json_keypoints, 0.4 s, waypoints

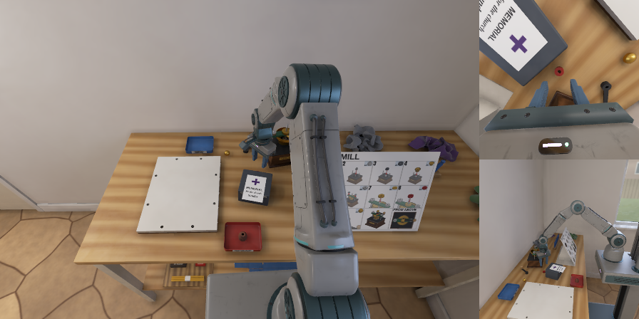R 615 33 87, 0 0 -100, 77 64 0, 44. Base. Head -3 49. Camera 2 146 800, 66 -3 -75, -5 -100 0
{"arm": {"points": [615.1, 32.7, 206.8, 590.7, 12.6, 86.7, 639.7, 53.2, 86.8]}, "base": [0.0, 0.0, 0.000], "head": [-0.051, 0.849]}

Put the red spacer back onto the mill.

{"arm": {"points": [612.6, 36.5, 168.3, 591.2, 13.2, 48.2, 633.9, 60.3, 48.3]}}
